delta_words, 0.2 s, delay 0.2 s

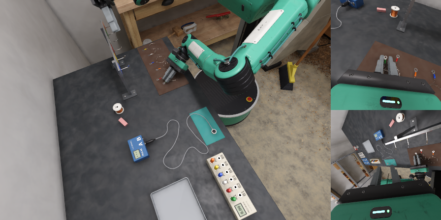R -218 371 534, 27 77 -58, -9 62 78, 26. L -77 715 567, -64 59 -49, -60 1 80, 13. Camera 1560, -10 88 47, 99 11 0

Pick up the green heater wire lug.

R right 1 L right 1 down 11 tipaway 0
